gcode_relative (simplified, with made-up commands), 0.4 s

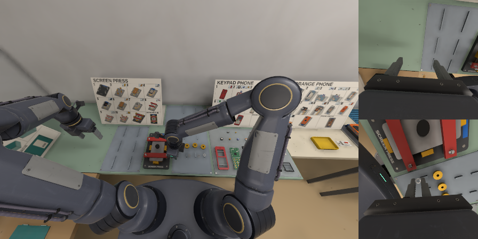R 296 32 55, 0 0 -100, 98 -22 0, 14. L 336 455 141, -1 0 -100, 0 -100 0, 82. Base. Camera 47 4 665, 62 2 -79, 3 -100 0

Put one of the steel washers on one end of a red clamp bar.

T1 G91 G1 X-4.7 Y40.1 Z13.8 A0.0 B0.0 C0.0 S9.6
